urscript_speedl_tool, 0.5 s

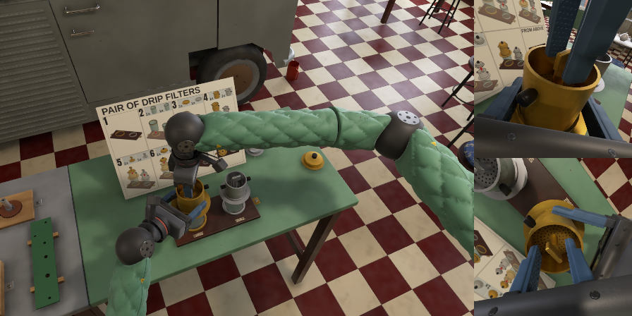R -83 754 507, 0 100 0, -12 0 -99, 33. L -85 807 504, 53 26 81, 84 -1 -54, 72. Base. Camera 945, 4 78 63, 100 -5 0

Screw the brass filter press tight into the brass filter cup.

speedl(in_tool([0.000, 0.001, 0.000, 0.00, 0.00, -0.01]), a=5) # right
rq_move(255) # right
speedl(in_tool([0.000, 0.000, 0.000, 0.00, 0.00, 0.00]), a=5) # left
rq_move(122) # left
set_base([0.000, 0.000, 0.000])
